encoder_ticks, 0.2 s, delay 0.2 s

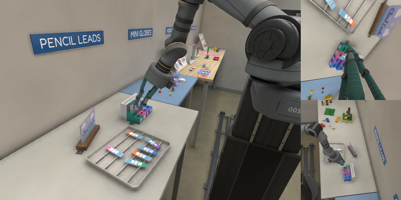R joints 40 84 51 112 -73 -21 -114, 5 -519 934, 7 -45 -89, 96 -20 17, 23. Torso joints 881. Base. Camera 639 -190 1293, -83 -36 -43, -43 90 5
2505,3006,2629,3327,1220,1808,747,23,881,0,0,2048

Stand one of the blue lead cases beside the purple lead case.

2590,3081,2675,3341,1426,1575,890,18,879,0,0,2048
